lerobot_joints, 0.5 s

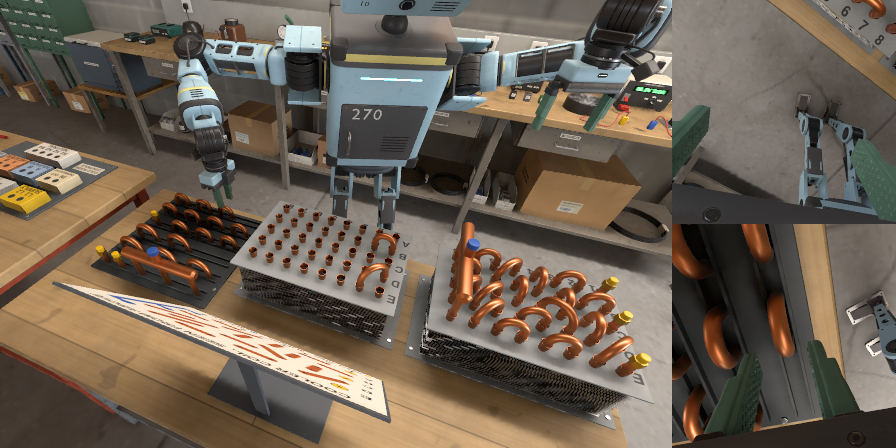R joints 94 107 -107 126 -105 63 -46, 233 -500 81, 0 1 -100, -93 37 0, 36. L joints 142 60 -95 104 114 -110 48, 409 331 440, 0 0 -100, 0 -100 0, 110. Torso joints 473. Base. Camera 1027 -200 705, -74 6 -67, 4 100 5
{"right_j1.pos": 93.6, "right_j2.pos": 106.5, "right_j3.pos": -106.6, "right_j4.pos": 126.2, "right_j5.pos": -105.2, "right_j6.pos": 63.5, "right_j7.pos": -45.7, "right_grip.pos": 33, "left_j1.pos": 142.3, "left_j2.pos": 59.8, "left_j3.pos": -94.9, "left_j4.pos": 104.3, "left_j5.pos": 113.9, "left_j6.pos": -109.9, "left_j7.pos": 48.0, "left_grip.pos": 100, "t1.pos": 472.8, "forward.pos": 0.0, "left.pos": 0.0, "turn_left.pos": 0.0}

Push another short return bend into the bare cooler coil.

{"right_j1.pos": 92.8, "right_j2.pos": 105.7, "right_j3.pos": -107.7, "right_j4.pos": 125.2, "right_j5.pos": -106.2, "right_j6.pos": 61.6, "right_j7.pos": -45.3, "right_grip.pos": 33, "left_j1.pos": 142.4, "left_j2.pos": 59.7, "left_j3.pos": -94.9, "left_j4.pos": 104.2, "left_j5.pos": 113.9, "left_j6.pos": -109.9, "left_j7.pos": 48.0, "left_grip.pos": 100, "t1.pos": 472.7, "forward.pos": -0.1, "left.pos": -0.2, "turn_left.pos": 0.0}
